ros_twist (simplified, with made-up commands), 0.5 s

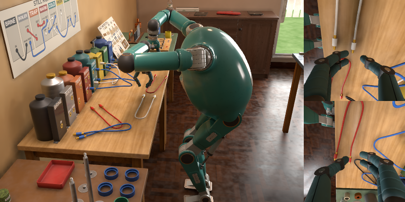R 348 -215 148, 5 -3 -100, 98 18 4, 25, tips 0 -22 146, 12 21 147, -12 21 147. L 372 11 81, 6 -4 -100, 100 8 6, 27, tips 0 23 146, 12 -22 147, -12 -21 147. Base. Camera 87 1662 821, 13 -88 -45, -99 -13 -2

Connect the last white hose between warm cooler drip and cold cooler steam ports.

right_twist: {linear: {x: 0.000, y: 0.000, z: 0.000}, angular: {x: 0.00, y: 0.00, z: 0.00}}
right_gripper: {position: 0.025}
right_thumb: {thumb_x: 0.000, thumb_y: 0.000, thumb_z: 0.000}
right_index: {index_x: 0.000, index_y: 0.000, index_z: 0.000}
right_middle: {middle_x: 0.000, middle_y: 0.000, middle_z: 0.000}
left_twist: {linear: {x: -0.001, y: 0.032, z: -0.050}, angular: {x: 0.00, y: 0.00, z: -0.10}}
left_gripper: {position: 0.027}
left_thumb: {thumb_x: 0.000, thumb_y: 0.000, thumb_z: 0.000}
left_index: {index_x: 0.000, index_y: 0.000, index_z: 0.000}
left_middle: {middle_x: 0.000, middle_y: 0.000, middle_z: 0.000}
cmd_vel: {linear: {x: 0.000, y: 0.000}, angular: {z: 0.000}}
